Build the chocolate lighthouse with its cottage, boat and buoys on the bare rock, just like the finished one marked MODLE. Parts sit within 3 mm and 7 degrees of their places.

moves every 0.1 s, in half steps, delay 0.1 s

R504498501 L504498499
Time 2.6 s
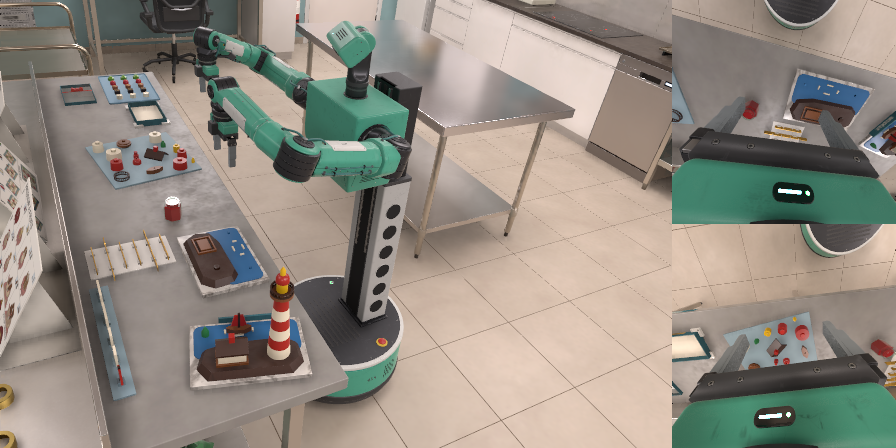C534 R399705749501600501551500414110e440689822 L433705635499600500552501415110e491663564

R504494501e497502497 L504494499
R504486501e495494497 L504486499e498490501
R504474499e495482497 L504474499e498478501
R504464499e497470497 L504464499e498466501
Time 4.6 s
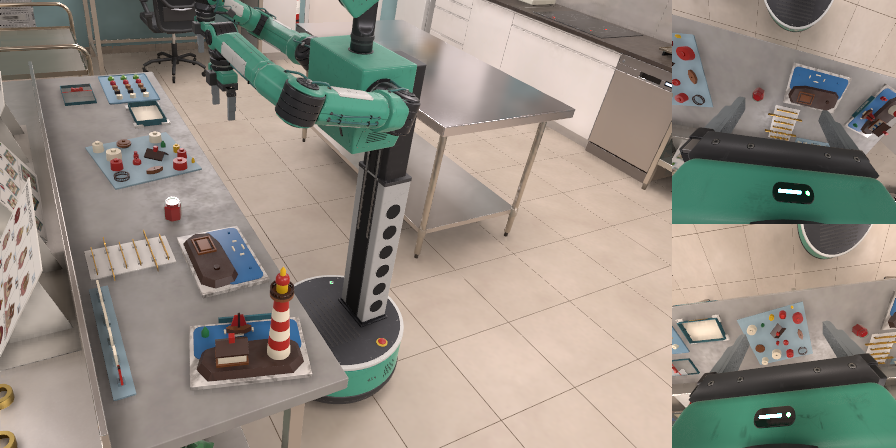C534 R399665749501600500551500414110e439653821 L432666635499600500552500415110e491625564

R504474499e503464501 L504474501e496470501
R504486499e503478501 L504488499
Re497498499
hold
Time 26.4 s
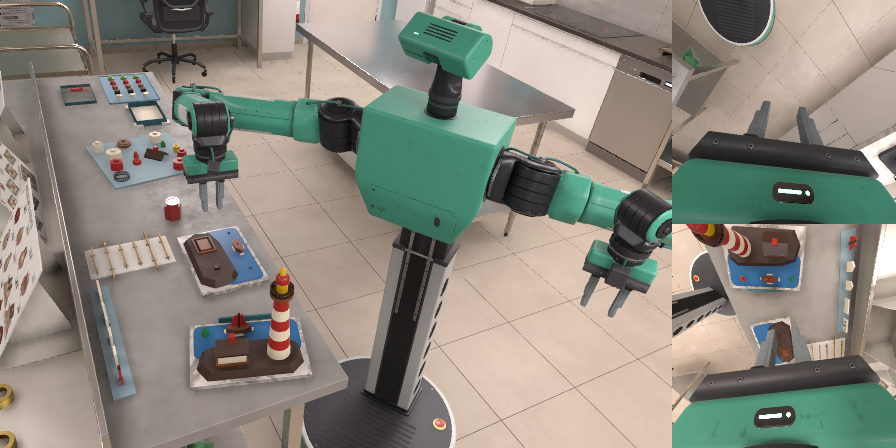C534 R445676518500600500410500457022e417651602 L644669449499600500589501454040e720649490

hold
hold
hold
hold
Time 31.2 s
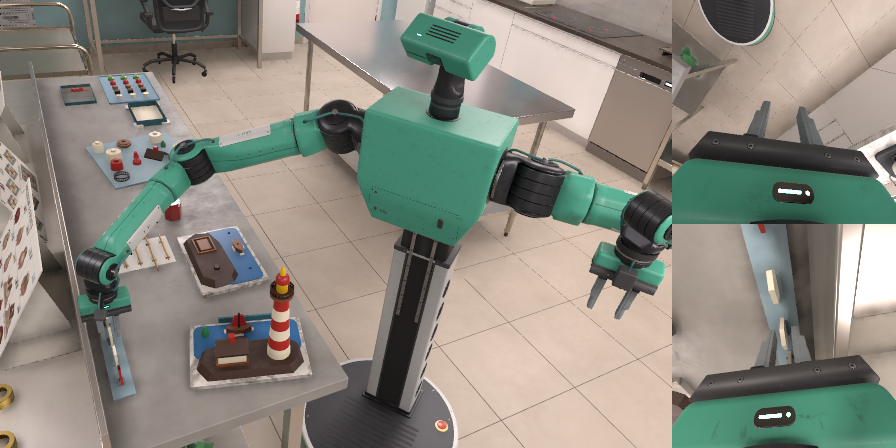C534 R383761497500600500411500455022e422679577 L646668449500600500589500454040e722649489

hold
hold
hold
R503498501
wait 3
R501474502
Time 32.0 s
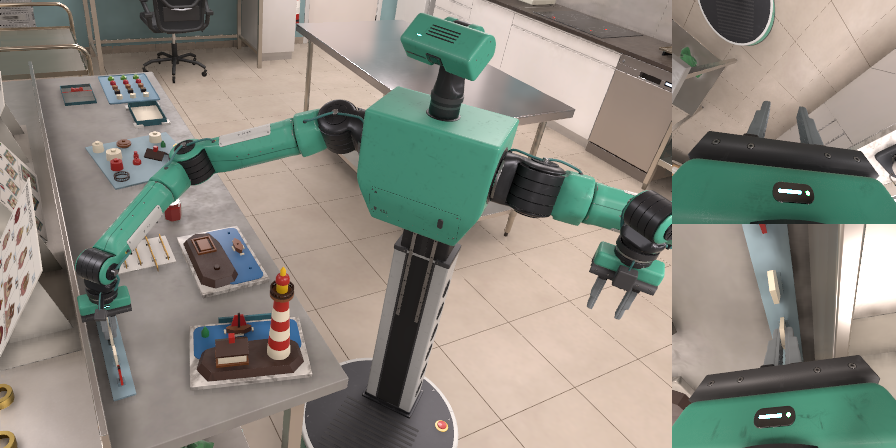C534 R384760497500600500411500454005e422679577 L646668449500600500589500454040e722649489

R501446502
R499418503
R501406504
R506410511500498500500
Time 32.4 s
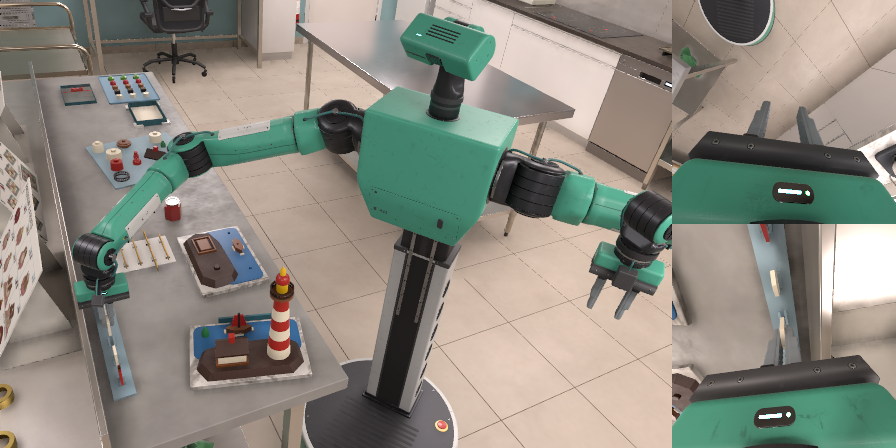C534 R383747497500600500411500454005e421674580 L646668449500600500589500454040e722649489

R511426520500494500500
R518454540500482500500
R526480559500468500500
R534496571501464497500
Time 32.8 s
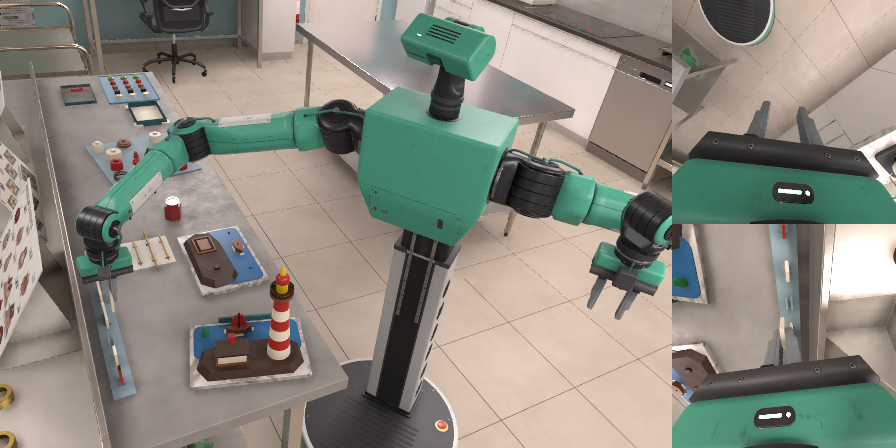C534 R386734503499600500416499445005e419668588 L646669448500600500589500454040e722649489

R536502576501462497500
R536502576500462500500
R537502574500462500500
R537502574500462500500
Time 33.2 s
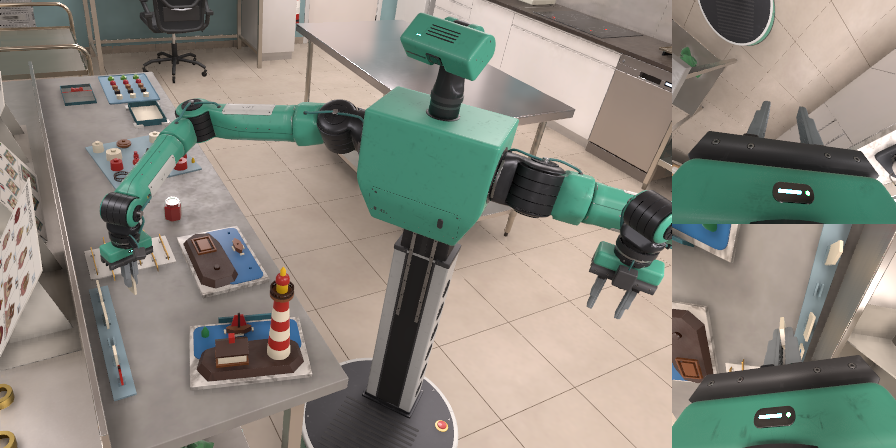C534 R394735519499600500435499424005e420661604 L646668449500600500589500454040e722649489

R536502576499462498500
R536502576499464498500
R537502574502464499500
R537502574502462499500
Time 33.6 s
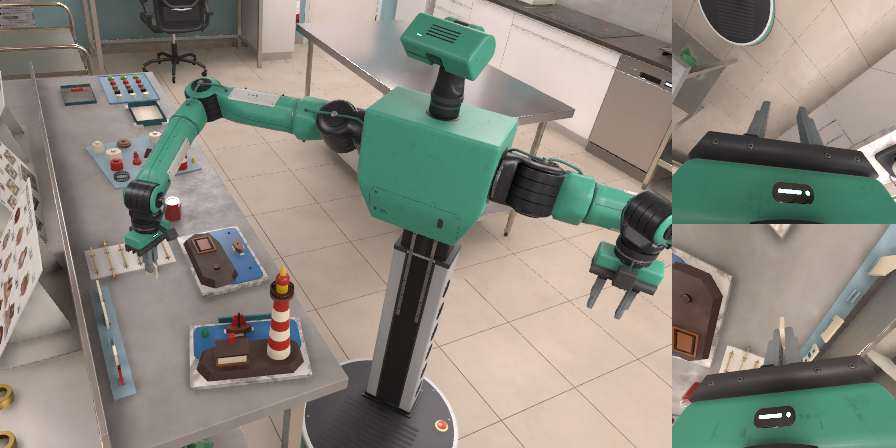C534 R402736535500600500459500409005e424652619 L646668449500600500589500454040e721648489

R536502575500462500500
R536502576500462500500
R536502575500464500500
R537502574499464498500e532456544
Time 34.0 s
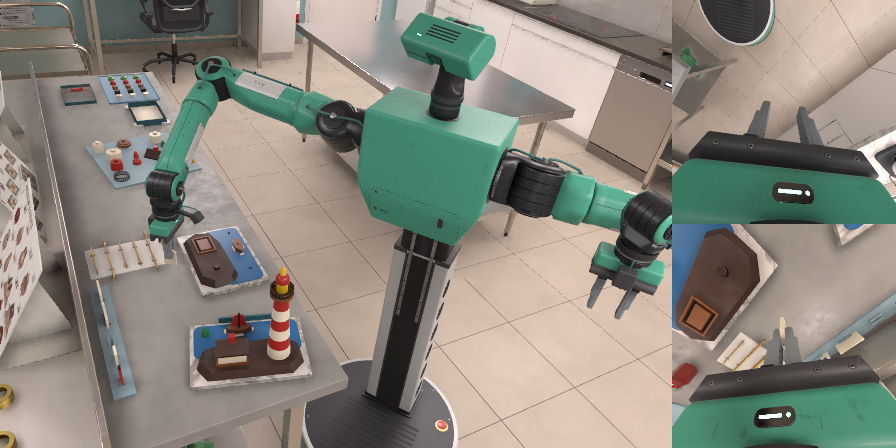C534 R410736552499600500488500401005e429641630 L646668449500600500589500454040e721648489

R537504574499464498500
R536506575500462500500
R536512575500462500500
R537522574500464500500
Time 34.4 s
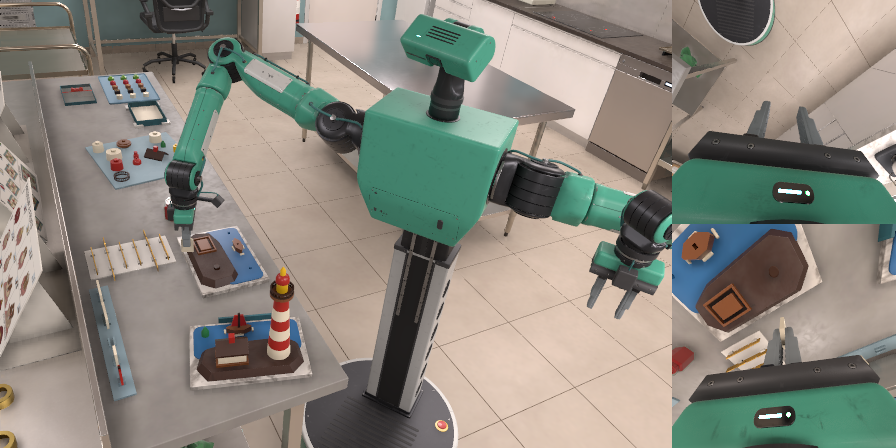C534 R418738568500600500516500401005e436630639 L646668449500600500589500455040e721649489

R537528574500464500500
R534528569500466500500e517476513
R528528558500470500500e512486511
R517530537500482500500
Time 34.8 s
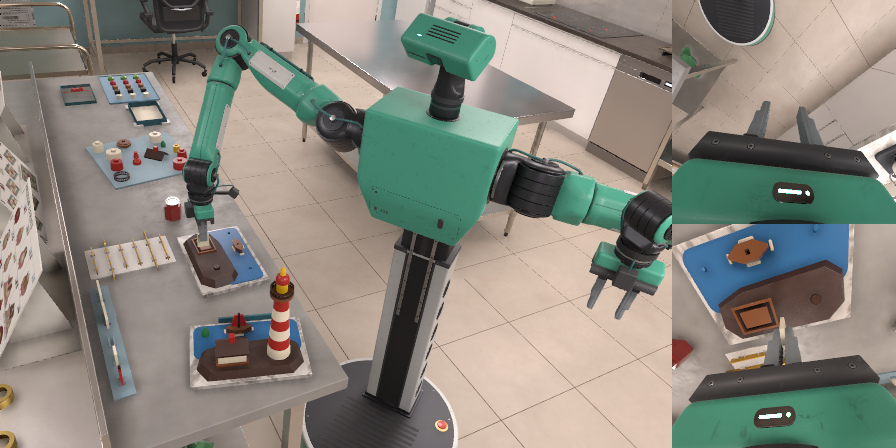C534 R425744582500600500541500409005e441622643 L646668449500600500589500454040e721649489

R510528516
R503516503
hold
hold
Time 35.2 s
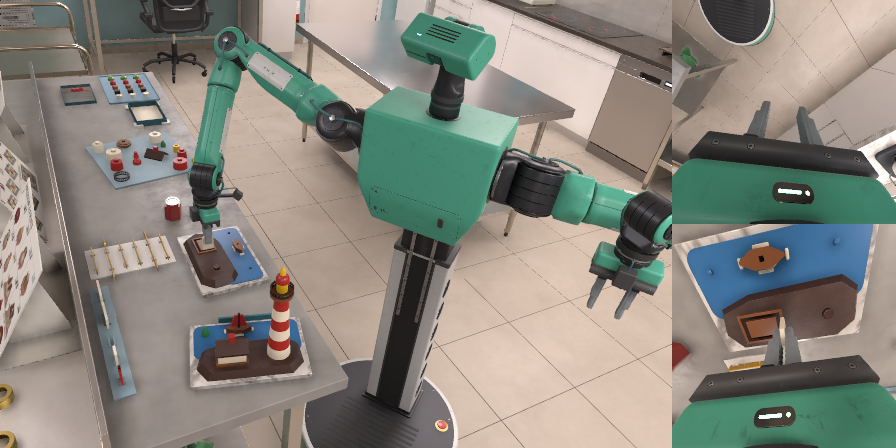C534 R427749586500600500546500411005e441622642 L646668449500600500589500454040e721648489

hold
hold
hold
hold
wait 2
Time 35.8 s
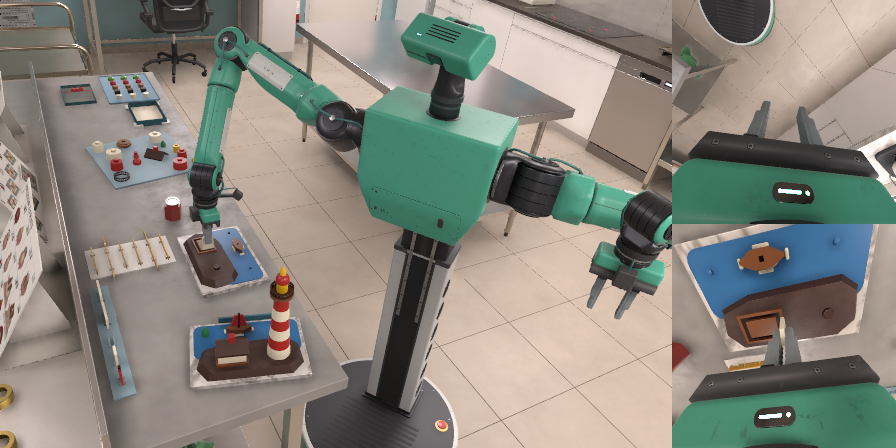C534 R427749586500600500546500411005e441622642 L646668449500600500589500454040e721648489

R500498500
hold
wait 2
R496500508
R494502513
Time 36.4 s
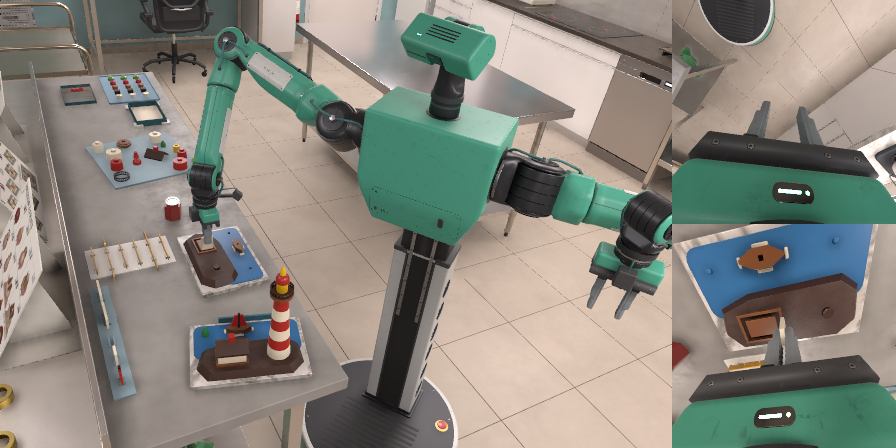C534 R427749585500600500546500411005e441623642 L646668449500600500589500454040e721648489

R496506512
R498512507
R501514502
R502512499
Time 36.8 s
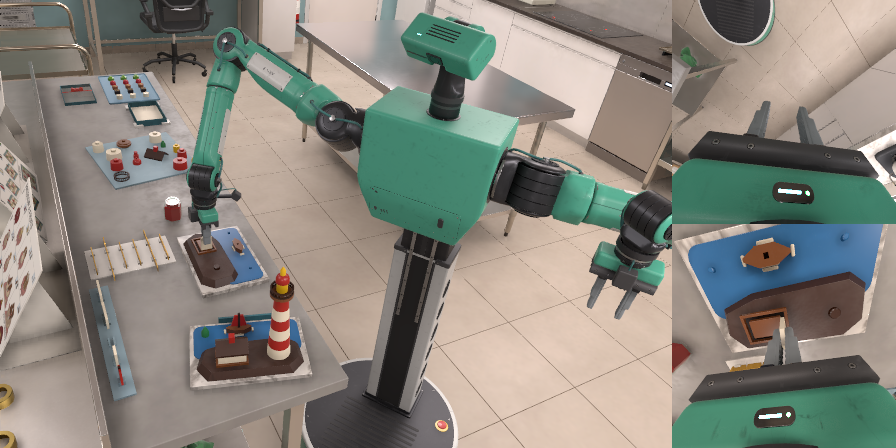C534 R426751587500600500546500411005e440623642 L646668449500600500589500454040e721648489

R502506499
R503502501
hold
hold
hold
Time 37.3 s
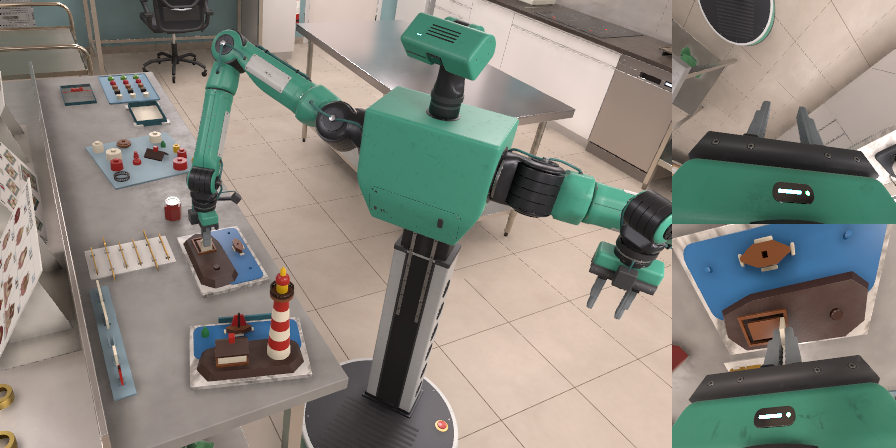C534 R426752587500600500546500411005e439624641 L646668449500600500589500454040e721648489

R501504502
R501508502
R503506501
hold
hold
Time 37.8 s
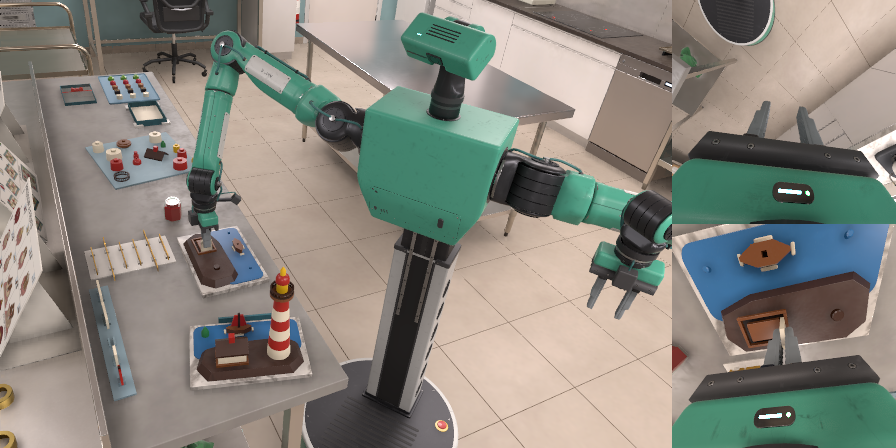C534 R425753587500600500546500411005e439625641 L646668449500600500589500454040e721648489

R503502501500500500512
hold
R501502502
hold
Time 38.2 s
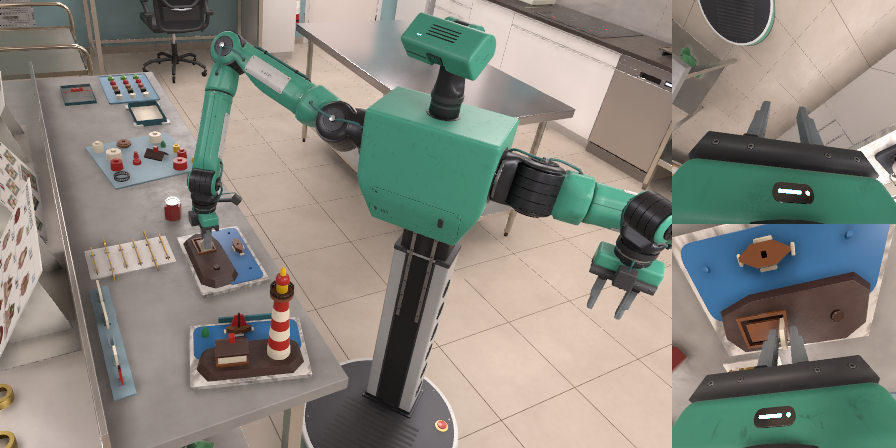C534 R426754587500600500546500411017e439625640 L646668449500600500589500454040e721648489

hold
hold
R501476502
R500454500
R498442494
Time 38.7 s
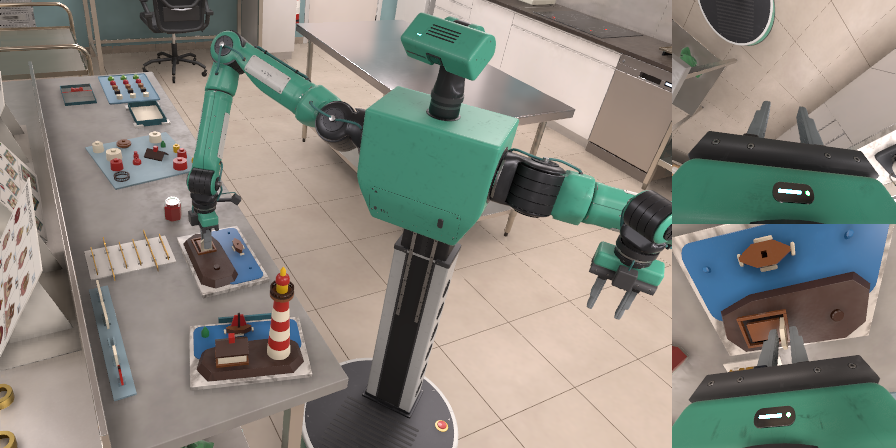C534 R425752587500600500546500411017e439624641 L646668449500600500589500454040e721648489

R497440484500506500500
R489458460500518500500
R479480437500528500500e483534493
R475496424500534500500
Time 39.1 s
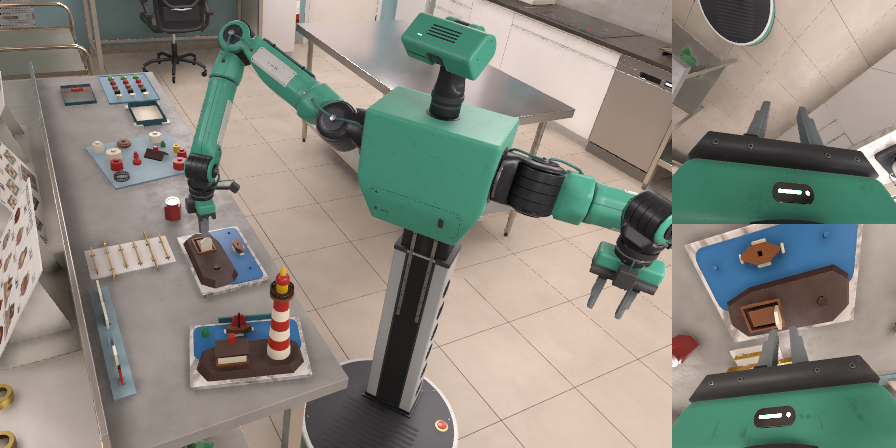C534 R424740583500600500540500408017e443619643 L646668449500600500589500454040e721648489

R473500418500536500500
R473500418500536500500
R475498420500536500503
R475498420498536501500
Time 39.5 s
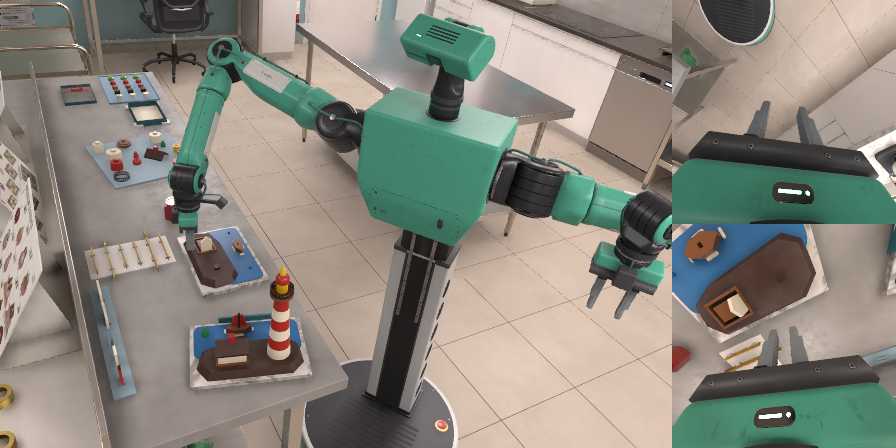C534 R418740565500600501515501401017e435631637 L645668449500600500589500454040e721649489

R475498420498536501500
R475498420500536500500
R475498418500536500500
R475498418501536502500
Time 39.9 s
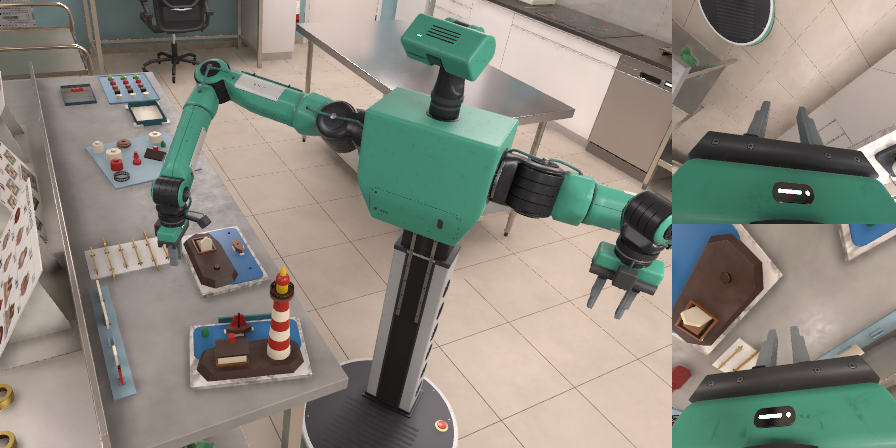C534 R412740547500600500487500401020e428644627 L646668449500600500589500454040e721649489

R475500420501536502500
R476500422498534501500
R475498418498534501503e481542430
R475498420500536500500e483540425
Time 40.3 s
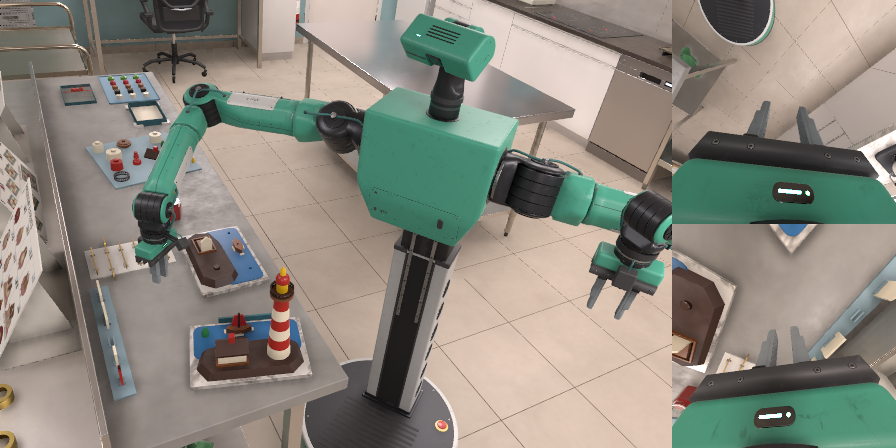C534 R406741529500600500461500408020e423656615 L646668449500600500589500454040e721649489

R475496418501536502500
R475500420501536502500
R475498420498536501500
R475498420498536501500
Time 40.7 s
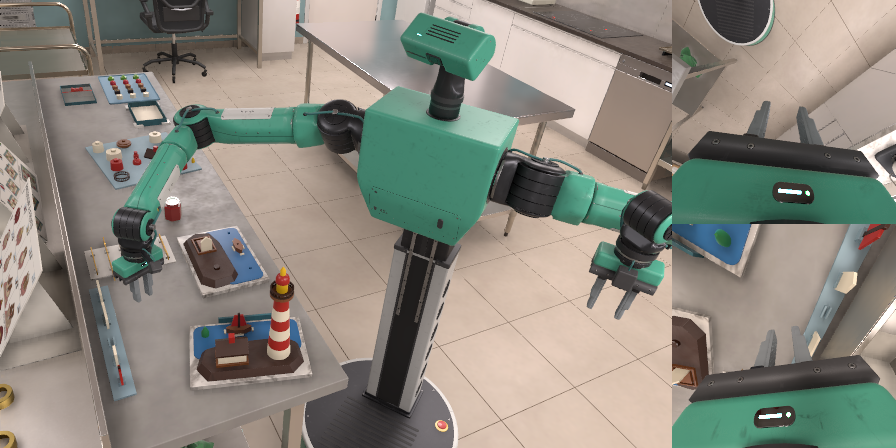C534 R400741511500600501437501422023e420665598 L646668449500600500589500454040e721648489

R473498420501534502500
R475498420501534502500
R476502424498534501500
R483518442498526501500
